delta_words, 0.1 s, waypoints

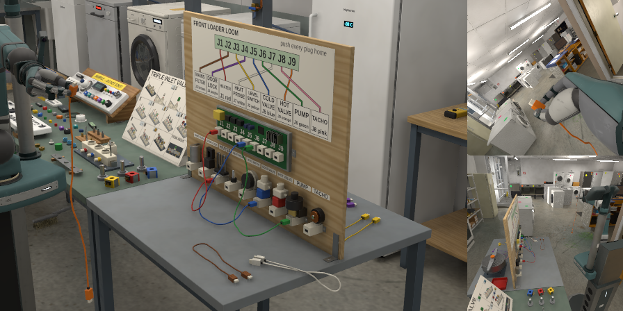R -370 385 1541, 92 18 -35, -37 5 -93, 5, tips 17 33 124, 17 60 125, 7 45 63. Base. Camera 995, 0 33 94, 100 1 0

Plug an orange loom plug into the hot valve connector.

R right 0 tipaway 0 close 5t501517495i502481493m500500500 B501500500
